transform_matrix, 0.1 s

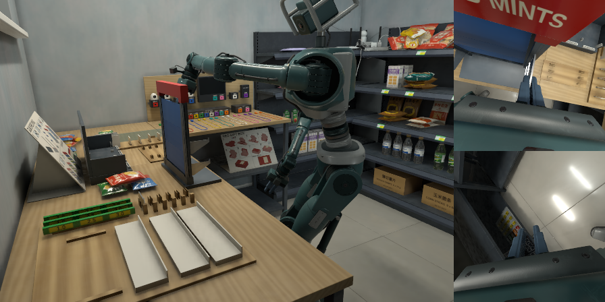R 260 -303 557, 52 -15 -84, -85 -15 -50, 17. L 620 9 1066, 36 28 -89, 65 -76 2, 2. Base. Camera 76 1333 1274, 23 -93 -28, -97 -23 -4
right matrix: 0.047 -0.851 0.522 0.260 -0.977 -0.148 -0.153 -0.303 0.208 -0.503 -0.839 0.557; gripper: 0.017
left matrix: 0.673 0.648 0.356 0.620 0.586 -0.761 0.277 0.009 0.450 0.022 -0.893 1.066; gripper: 0.002
base: 0.000 0.000 0.000

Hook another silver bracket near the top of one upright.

left matrix: 0.666 0.647 0.370 0.620 0.575 -0.762 0.298 0.009 0.475 0.014 -0.880 1.065; gripper: 0.000
